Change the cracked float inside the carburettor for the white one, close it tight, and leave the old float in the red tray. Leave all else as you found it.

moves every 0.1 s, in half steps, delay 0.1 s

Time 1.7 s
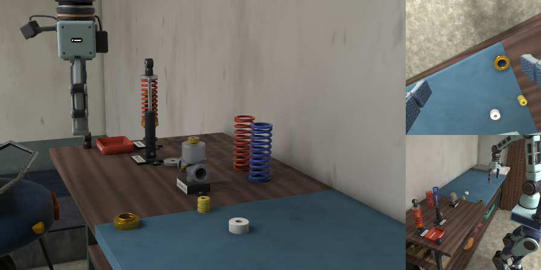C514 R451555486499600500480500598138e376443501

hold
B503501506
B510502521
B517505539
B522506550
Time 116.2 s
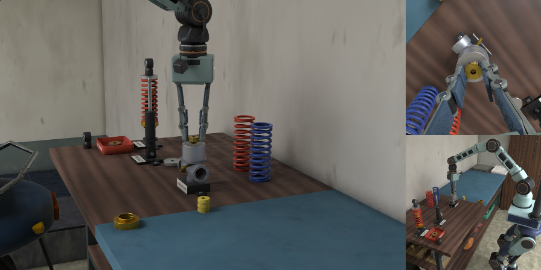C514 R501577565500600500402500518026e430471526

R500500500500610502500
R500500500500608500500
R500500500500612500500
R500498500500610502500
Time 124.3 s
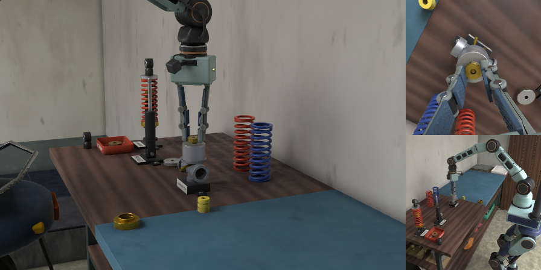C514 R501577565500600500408500538025e429472527

R500500498500612502500
R500498498500612502500
R500498498500612502500
R500498498500610500500
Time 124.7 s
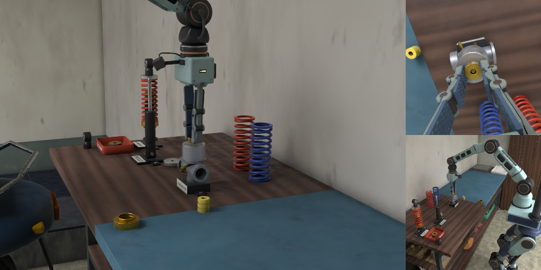C514 R501577565500600500466500594025e427471533

R500498498500612500500
R500498500500610500500
R500498500500608500500
R500498500502610500500
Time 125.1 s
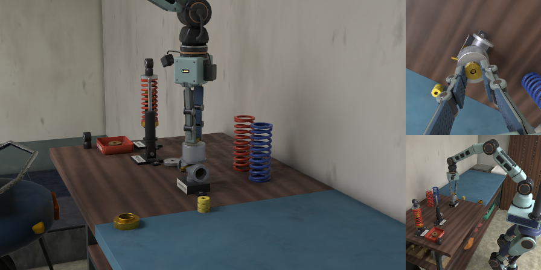C514 R501577565500600500548500588025e425471539

R500498500502610500500
R500498500500610500500
R500498500500612500500
R500498500500612500500
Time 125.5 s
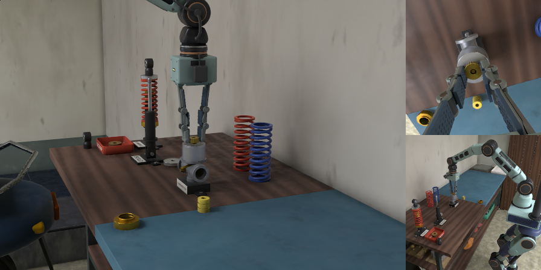C514 R501577565500600500597500524025e423472544

R500498500500612500500
R500498500500610502500
R500498500500610502500
R500498500500606500500
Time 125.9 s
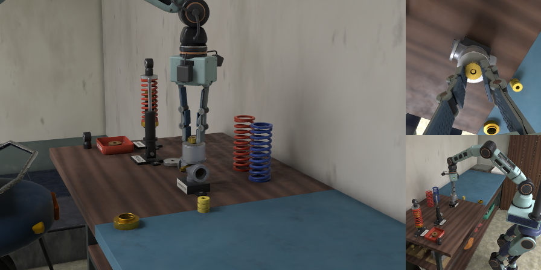C514 R501577565500600500588500452025e420473550

R500498500500578500500
R500498498500548500512
R500498498500522500500
hold
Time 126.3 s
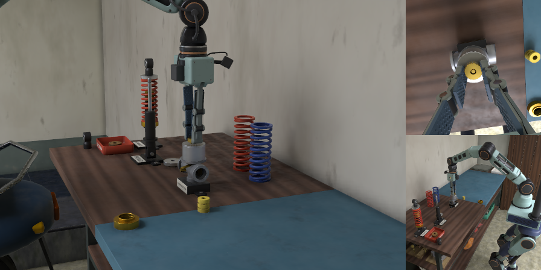C514 R501577565500600500543500410028e419475555

R500502500500500500500
hold
hold
hold
R500500500500470500500
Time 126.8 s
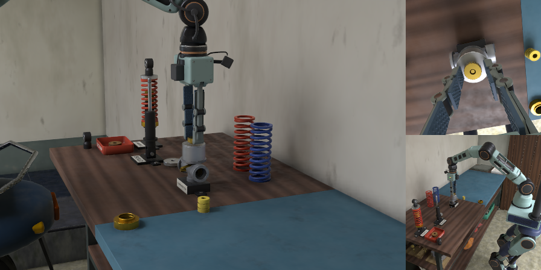C514 R501577564500600500542500409037e419475555

R500500500500438500500
R500500500500416500500
R500500500500404500500
R500498502500398500500
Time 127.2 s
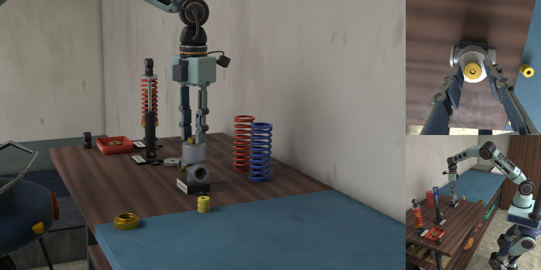C514 R501577564500600500568500426037e420474552

R500500500500396500500
R500500500500396498500
R500500500500398498500
R500500500500396500500
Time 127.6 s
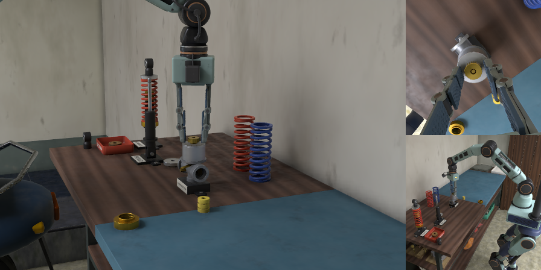C514 R501577565500600500600500495037e422472546

R500500500500398500500
R500500500500398500500
R498500500500396500500
R500500500500396500500
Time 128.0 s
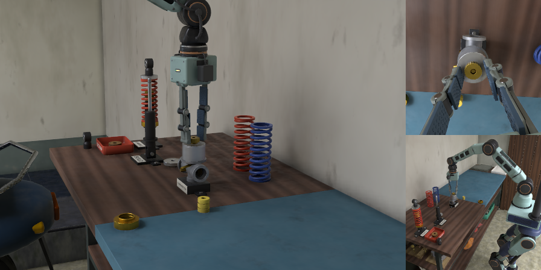C514 R501577565500600500575500567037e424471541

R500500500500396500500
R500500500500396498500
R500500500500402498500
R500500500498426500500
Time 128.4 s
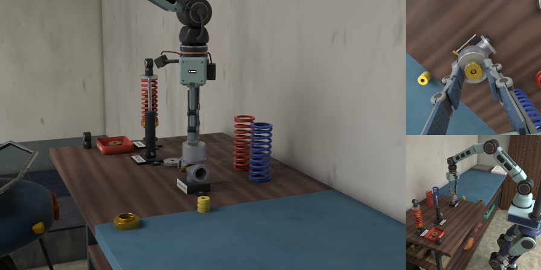C514 R501577565500600500495500600037e426471536

R500500500498454500500
R500500500500478500500
hold
hold
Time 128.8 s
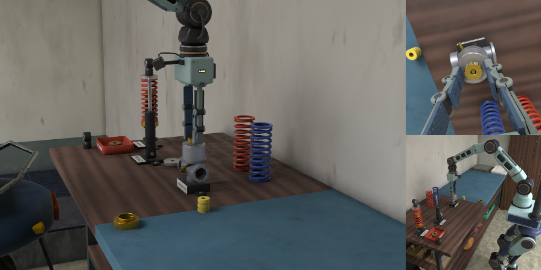C514 R501577565500600500458500591037e427471533

R500500500500502500463
hold
hold
hold
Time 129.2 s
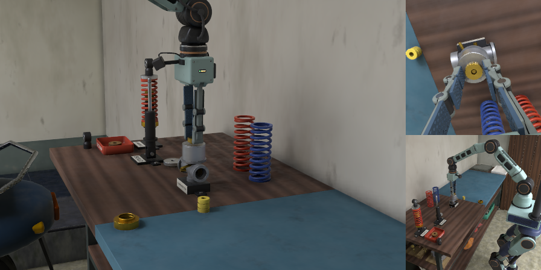C514 R501577565500600500458500591028e427471533

hold
hold
hold
hold
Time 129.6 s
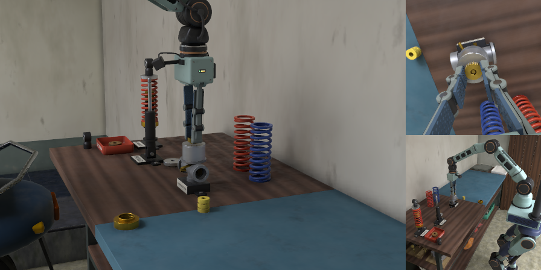C514 R501577565500600500458500591025e427471533

R500500500500526500500
R500500500500556500500
R500500500500576500500
R500500500500588500500
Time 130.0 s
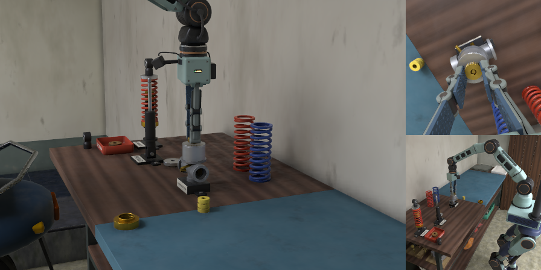C514 R501577565500600500484500599025e426471535

R500500500500594500500
R500500500502594500500
R500500498502596500500
R500500498502596500500
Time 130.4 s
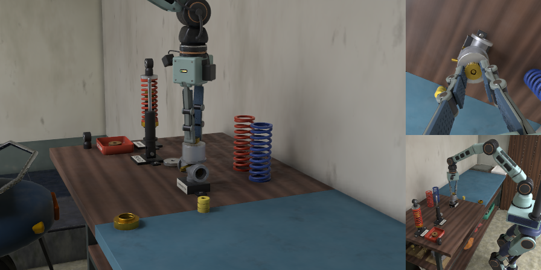C514 R501577565500600500552500585025e424471540

R500500498500594500500
R500500498500590500500
R500500498500582500500
R500500498500568502500
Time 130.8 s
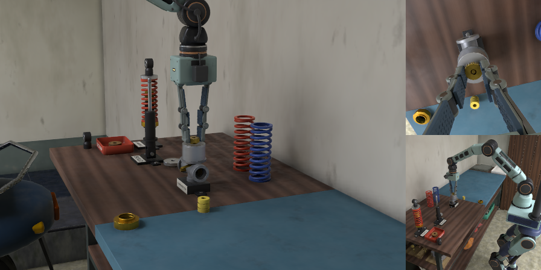C514 R501577565500600500595500532025e422472544

R500500498500554502500
R500500498500544500500e498500504
R500500498500536500500
R500500500500530500500
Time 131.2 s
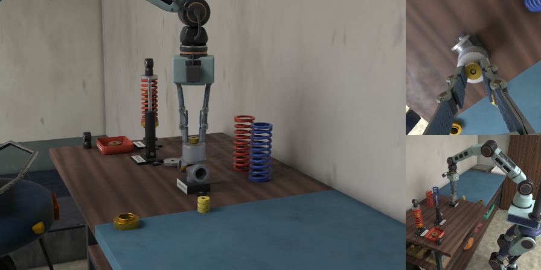C514 R501577565500600500600500498025e422472547

R500500500500518500500
hold
hold
R500500502500504500519
hold
